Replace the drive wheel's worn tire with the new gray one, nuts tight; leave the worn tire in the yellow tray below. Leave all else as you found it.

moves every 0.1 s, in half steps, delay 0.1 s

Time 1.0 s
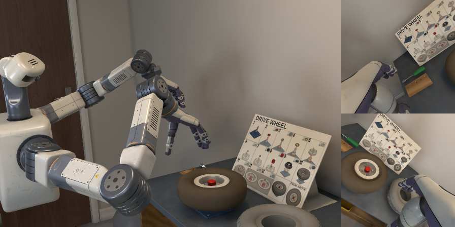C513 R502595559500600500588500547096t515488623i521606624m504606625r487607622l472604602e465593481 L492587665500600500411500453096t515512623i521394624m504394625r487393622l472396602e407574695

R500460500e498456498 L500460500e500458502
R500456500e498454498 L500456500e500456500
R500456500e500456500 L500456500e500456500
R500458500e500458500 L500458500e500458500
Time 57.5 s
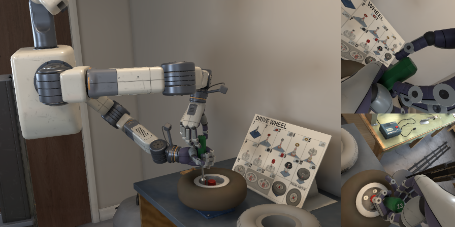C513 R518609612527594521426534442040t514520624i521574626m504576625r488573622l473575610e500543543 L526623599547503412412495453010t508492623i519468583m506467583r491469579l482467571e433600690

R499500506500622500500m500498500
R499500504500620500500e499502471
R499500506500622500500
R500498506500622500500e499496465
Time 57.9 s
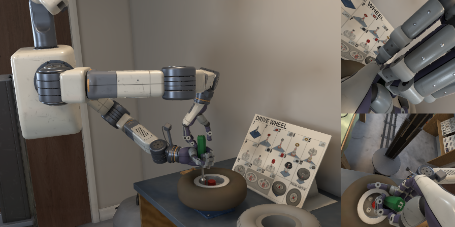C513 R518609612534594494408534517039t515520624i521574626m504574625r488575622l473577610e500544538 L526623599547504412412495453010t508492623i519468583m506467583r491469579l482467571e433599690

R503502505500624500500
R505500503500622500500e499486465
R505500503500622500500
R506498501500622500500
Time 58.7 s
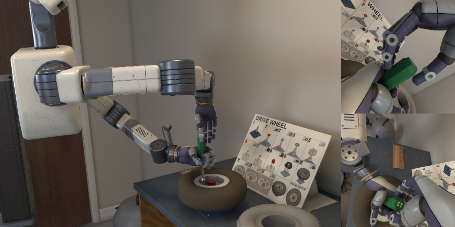C513 R518609612490594467528535590039t515520624i521574626m504574625r488575622l473577610e499537528 L526623599547504412412495453010t508492623i519468583m506467583r491469579l482468571e433600690

R505500497500616500500
R505500497500618500500e500476515
R503502497500622500500
R503500497500622500500e501482527
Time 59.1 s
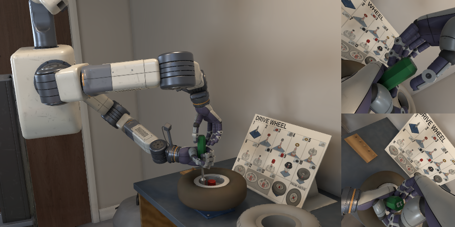C513 R518609612468594485584535541039t515520624i521574626m504574625r488575622l473577610e499532530 L526623599547504412412495453010t508492623i519468583m506467583r491469579l482467571e433599690

R501500494500624500500
R500498494498624500500
R498500493498622500500e503502536
R497500495500622500500
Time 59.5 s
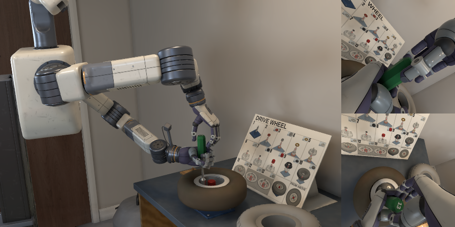C513 R519609612468594514586535463039t515520624i521574626m504574625r488575622l473577610e499532536 L526623599547503412412495453010t508492623i519468583m506467583r491469579l482468571e433599690

R497500497500622500500e502508533
R495502497500622502500
R494500499500612502500
R496500499500570500500e500504515
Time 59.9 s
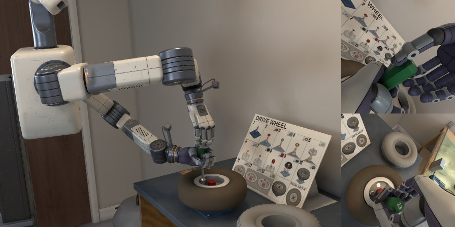C513 R518609611489594533529535411039t515520624i521574626m504574625r488575622l473577610e500534542 L526623599547503412412495453010t508492623i519468583m506467583r491469579l482468571e433600690

hold
hold
hold
Rt500501500i500497500m500499500r500498500
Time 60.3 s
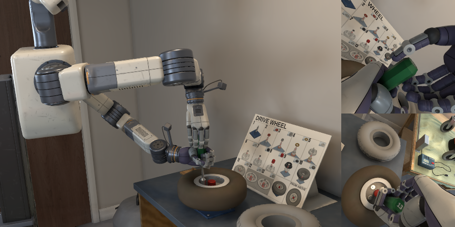C513 R518609611496594535510535407039t515520624i521574626m504574625r488575622l473577610e500534543 L526623599547503412412495453010t508492623i519468583m506467583r491469579l482468571e433599690

R502500500500496500500t500505500i500494500m500495500r500494500l500491500
R502500500500490500500t500505500i500493500
R502500500500472500500t500505500i500494500m500495500r500494500l500496500
R502500500500450500500t500499500i500498499m500495500r500495500l500498500
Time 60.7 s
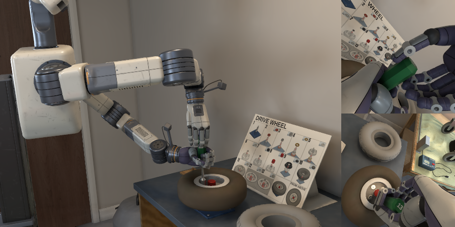C513 R519609612494594534515535407031t515523625i521569626m504569625r488569622l472569610e500534542 L526623599547503412412495453010t508492623i519468583m506467583r491469579l482468571e433599690

R504500501500420500500t501513497i500492498m500498499r500494500l500496500
R505500503500394500500t502524493i500488496m500496498e498486475
R505500505500382500500t502531489i499484495m500494497
R503500505500378500500i499483494m500492497
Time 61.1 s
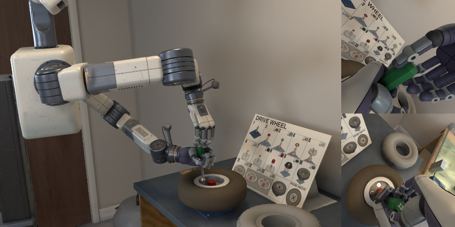C513 R519609612476594525564535432025t516527624i522567625m504568625r488563622l472565610e499532538 L526623599547503412412495453010t508492623i519468583m506467583r491469579l482468571e433599690

R500500506502376500500t502528489i499482494m501491496e497498462
R500500506502378500500t502530488i499481493m501490496
R499500506502378500500t503531487i499480493m501489496e497502470
R496500507502378500500t502528489i499482494m501489496
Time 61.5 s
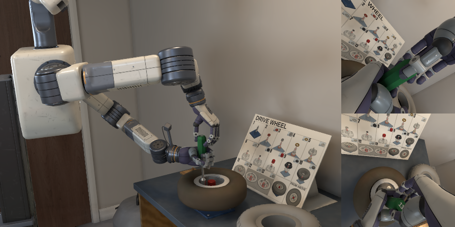C513 R519609612466594499594534503024t515528624i521567625m504569625r488563622l472565610e499532531 L526623599547504412412495453010t508492623i519468583m506467583r491469579l482468571e433599690

R495500505502378500500t502525491i499483495m501490497
R495500505500378500500t502522492i499485495m500491497e500518485
R493500502500382502500t501520493i499486496
R493500502500382502500t501517494i499487496m500492497
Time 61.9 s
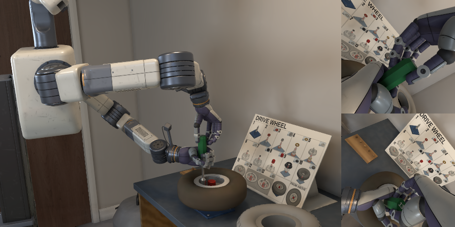C513 R519609612479594473560534573025t515528624i522567625m504569625r488563622l472565610e499535528 L526623599547504412412495453010t508492623i519468583m506467583r491469579l482468571e433599690

R494502500500380502500t501516495i499488497e501526504
R494500499500380500500t501514496i499489497m501494498
R494500499500378500500
R495500497500376500500t501517495m501494498e503522528
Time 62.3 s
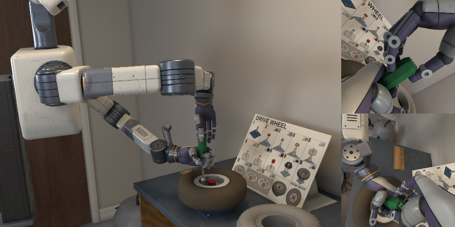C513 R518609612505594466487534593025t515527624i522567625m504569625r488563622l472565610e499541530 L526623599547503412412495453010t508492623i519468583m506467583r491469579l482468571e433600690

R495500495500378500500t501519494i499488496m500493498
R495500495500378500500t502521493i499487496
R497500495500376500500t502523493i499485496m500491498r500499500l500498500e501506535
R498500493500376500500t502526491i499484495m501490497
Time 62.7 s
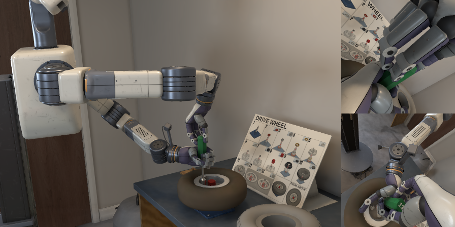C513 R518609612528594482421533552025t515527624i522566625m504568625r488563622l472565610e500544536 L526623599547504412412495453010t508492623i519468583m506467583r491469579l482468571e433600690

R501500494499378498500t503529490i499482495m501489497
R501500494499378498500t503530489i498481494m501489496e500492531
R503500495500376498500t503528489i498482494
R505500495500376498500t502524492i498484495m501490497e500484516
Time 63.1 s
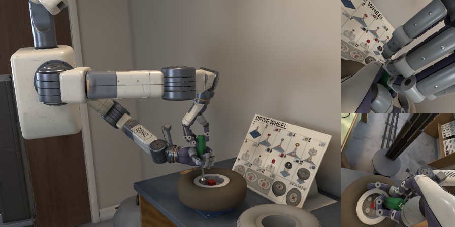C513 R518609611532594509409533475024t515528624i521566625m504569625r488562622l472563610e500543542 L526623599547503412412495453010t508492623i519468583m506467583r491469579l482468571e433599690

R505500495500376498500t502520494i499486496m501491497
R507500496500384498500t501517494i499487496m501492497
R504500499500422498500t501515496i499489497m501493498e500488500
R502500500500466498500t501511497i500491498
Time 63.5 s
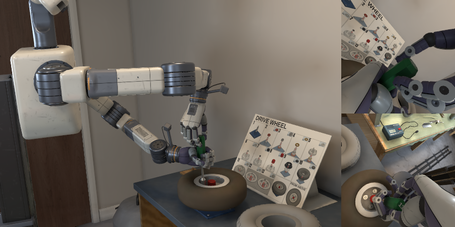C513 R518609611515594530456534417025t515527624i521566625m504568625r488562622l472563610e500541543 L526623599547503412412495453010t508492623i519468583m506467583r491469579l482468571e433600690

Rt500510498i500492498m500494498
Rm500495498
R502500500500500500500t500513497i499492498
Rt501514496i499491498
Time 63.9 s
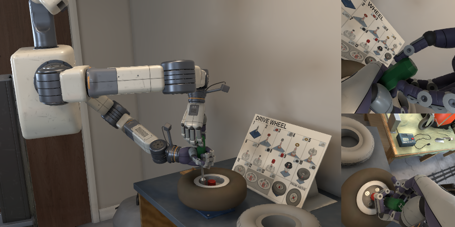C513 R518609611513594531462534414026t515526624i521566625m504568625r488562622l472563610e500541544 L526623599547504412412495453010t508492623i519468583m506467583r491469579l482467571e433599690

R500500500
Rt500508498i500495499m500497499
R500500502502502500500t500501500i500499500m500499500
R500500502502514500500t500498500i500502500m500502500r500502500l500502500
R498500501500538500500t500496500i500504500m500504500r500505500l500505500
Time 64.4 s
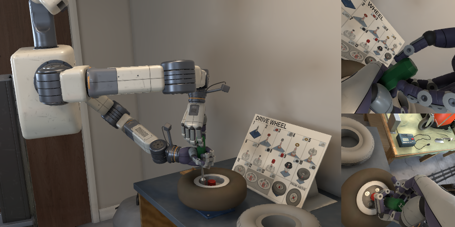C513 R518609612513594531461534414027t515525624i521567626m504568625r488562622l472563610e500541544 L526623599547503412412495453010t508492623i519468583m506467583r491469579l482468571e433599690

R498500501500566500500t500494500i500507500m500507500r500511500l500510500
R495502503500596500500m500505500r500511500l501511500e500508494
R497502503500616500500t500497500m500502500l500508500
R497500505500622500500
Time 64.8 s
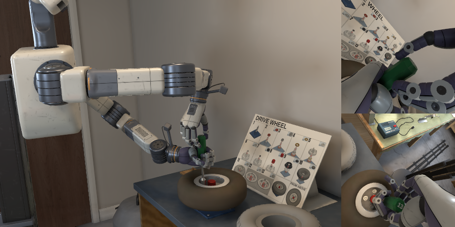C513 R518609612527594520424534445039t515520624i521574626m504575625r488573622l473574610e500543543 L526623599547503412412495453010t508492623i519468583m506467583r491469579l482468571e433599690

R499500506500624500500e500508477
R499500506500624500500
R500498506500624500500t500501500e500498469
R501500504500624502500
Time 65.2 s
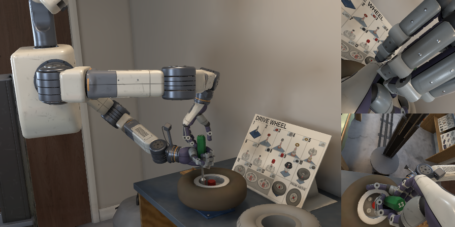C513 R518609612533594492409534522040t515519624i521574626m504574625r488575622l472576610e500544538 L526623599547503412412495453010t508492623i519468583m506467583r491469579l482467571e432599690

R503498505500626500500e498488460
R505500503500626500500
R505500503500626500500e498478467
R506500501500622500500
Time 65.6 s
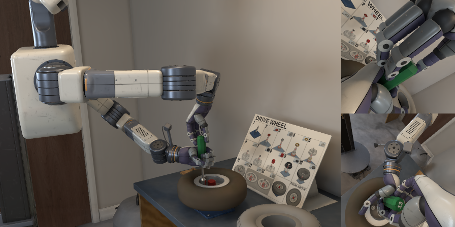C513 R518609612515594469458534584039t515520624i521574626m504574625r488575622l472576610e499542531 L526623599547504412412495453010t508492623i519468583m506467583r491469579l482468571e433599690

R506498501500620500500e496468476
R504500499500618500500
R504500499500620500500
R505500497500620500500e498470500
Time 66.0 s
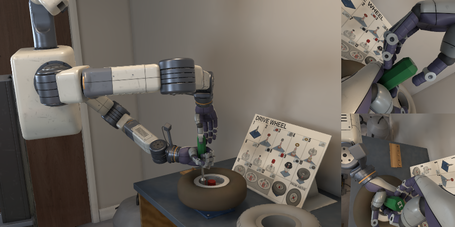C513 R518609612487594468534535587039t515520624i521574626m504574625r488575622l472576610e499536528 L526623599547503412412495453010t508492623i519468583m506467583r491469579l482468571e433600690

R505500497500622500500
R503500497500622500500
R503500497500624500500e502486525
R503500495500626500500
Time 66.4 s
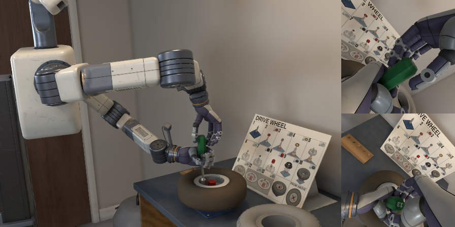C513 R518609612468594488588535533039t515520624i521574626m504574625r488575622l472576610e499532530 L526623599547504412412495453010t508492623i519468583m506467583r491469579l482468571e433600690

R501500494500616500500e502492532
R501500496500572500500
R500500500500528500500
R500500500
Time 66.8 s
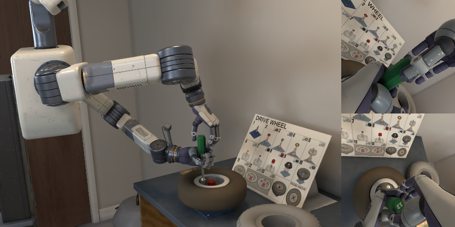C513 R519609612467594510590534473039t515520624i521574626m504574625r488575622l472576610e499531534 L526623599547503412412495453010t508492623i519468583m506467583r491469579l482468571e433600690

hold
Rt500501500i500497499m500499500r500498500
R500500500500498500500t500505500i500493499m500495500r500494500l500491500
R500500500500494500500
R500500502500480500500t500504500m500495500r500494500l500497499
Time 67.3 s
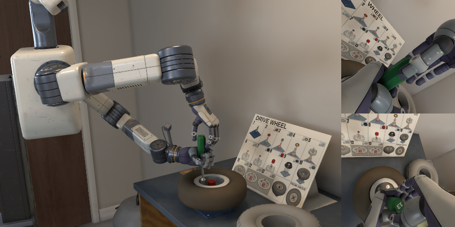C513 R519609612467594510590535473033t515523624i521569625m504571625r488571622l472571610e499531534 L526623599547503412412495453010t508492623i519468583m506467583r491469579l482468571e433600690

R500500502500460500500t500499500i499501500m500495500r500495500l500498499
R499500504500430500500t500501500m501500500r500496500l500498500
R499500504500400500500t501519495i499491498m500497499e498502477
R499500506500384500500t504536487i500481495m500492497
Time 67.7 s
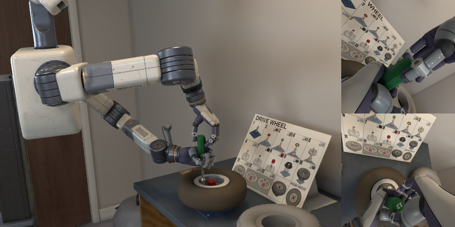C513 R518609612465594498594535507030t515524624i521570625m504568625r488565622l472567609e499532531 L526623599547503412412495453010t508492623i519468583m506467583r491469579l482468571e433600690

R499500506500380500500t505543479i500474491m500488496r500499500l500499500
R495500505502380500500t505539480i499473490m501488495e500516485
R493502502502380500500t505537482i498471490m501487495r500497500l500497500
R492502500500380500500t504532486i498476493m501488496
